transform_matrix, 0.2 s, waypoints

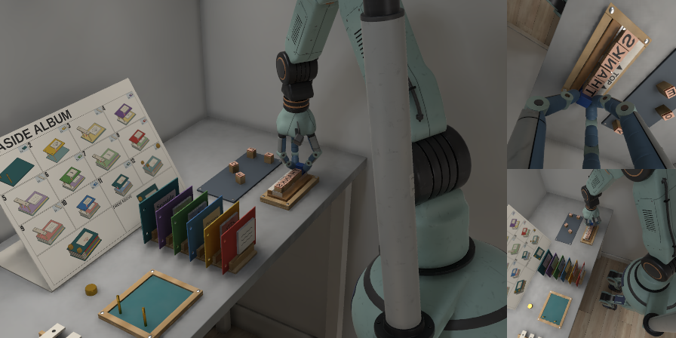R 350 -211 53, 3 -4 -100, 99 11 2, 14, tips 0 -28 147, 7 4 147, -8 4 147. Base. Camera -342 894 779, 52 -70 -49, -81 -58 -2
matrix: -0.106 0.994 0.027 0.350 0.993 0.107 -0.043 -0.211 -0.046 0.022 -0.999 0.053; gripper: 0.014; thumb: 0.000 -0.028 0.147; index: 0.007 0.004 0.147; middle: -0.008 0.004 0.147
base: 0.000 0.000 0.000

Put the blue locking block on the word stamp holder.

matrix: -0.105 0.994 0.027 0.350 0.993 0.106 -0.043 -0.211 -0.046 0.023 -0.999 0.048; gripper: 0.000; thumb: 0.000 -0.024 0.145; index: 0.004 0.001 0.145; middle: -0.006 0.002 0.146
